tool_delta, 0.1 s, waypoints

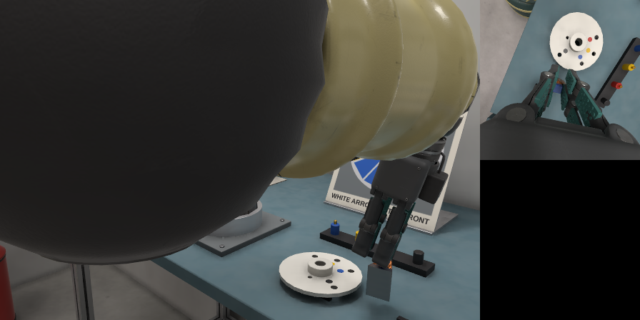R 191 270 549, -20 97 14, 55 0 83, 16. Base. Camera 368, 0 26 97, 100 0 0

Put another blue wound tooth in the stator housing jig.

R556510477500499499484 B500500500
